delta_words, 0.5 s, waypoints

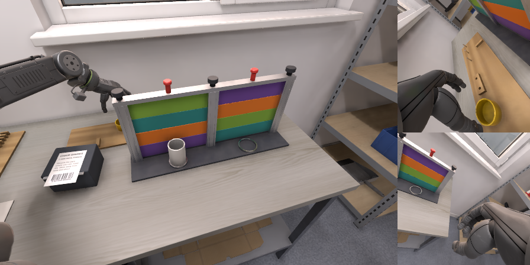R 374 175 197, 0 100 0, 19 0 98, 21, tips 13 22 104, 20 56 105, 6 57 106, -8 34 55, -18 33 50. L -288 382 570, -10 98 17, -85 0 -53, 69, tips 13 2 105, 20 -80 105, 5 -80 105, -8 -34 56, -18 -33 50. Base. Head 20 41. Camera 499, 0 66 75, 100 0 0

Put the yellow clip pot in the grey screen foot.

R tipaway 0 open 1t500500500m500500500l500500500 L left 6 down 61 away 18 cw 1 close 1t500500500i500501500m500500500l500500500 B500500500
